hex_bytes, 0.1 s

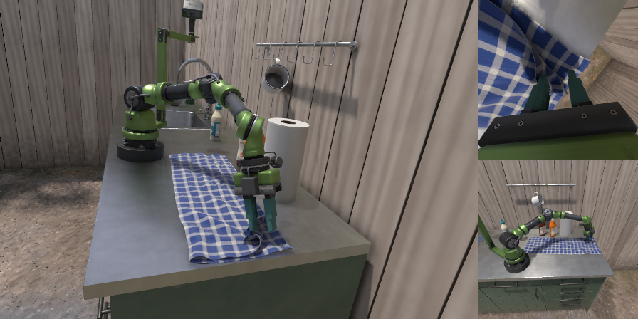R 90 344 572, 23 94 -27, 84 -33 -44, 34. Camera 385, 3 32 95, 99 -11 0

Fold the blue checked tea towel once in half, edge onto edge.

7EA7C876B83B8117FFB36
